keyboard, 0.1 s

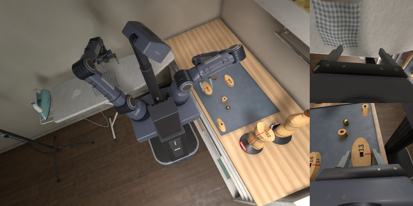R 181 1195 716, 26 65 -72, -94 0 -34, 63. L -520 959 850, 0 100 0, 94 0 34, 110. Base. Camera 1260, -17 87 46, 98 19 0

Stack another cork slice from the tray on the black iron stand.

R> d14 r18 s13 e1 j1 x4
